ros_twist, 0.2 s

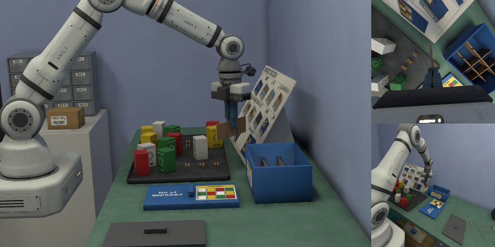R 633 114 155, 0 0 -100, 76 -65 -1, 2. Base. Camera 572 -1500 520, -4 98 -22, 100 4 -4

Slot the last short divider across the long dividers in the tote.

twist: {linear: {x: 0.091, y: -0.063, z: 0.002}, angular: {x: -0.01, y: 0.01, z: -0.72}}
gripper: {position: 0.000}
cmd_vel: {linear: {x: 0.000, y: 0.000}, angular: {z: 0.00}}
